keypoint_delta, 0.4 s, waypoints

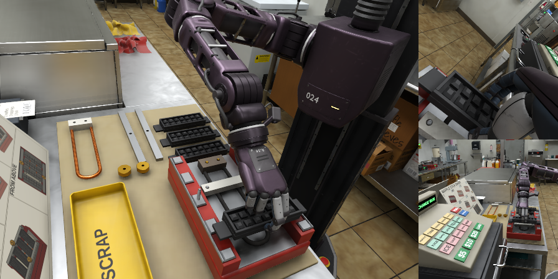R 131 368 304, 6 99 -13, 41 -14 -90, 38, tips 13 14 105, 20 65 105, 5 65 105, -9 35 48, -18 34 43. Base. Camera 484, 7 60 80, 99 -11 0

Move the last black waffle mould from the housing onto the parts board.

R469473574506498488494503515t504540484i498479495m500479493r500500500l500500500 B500500500
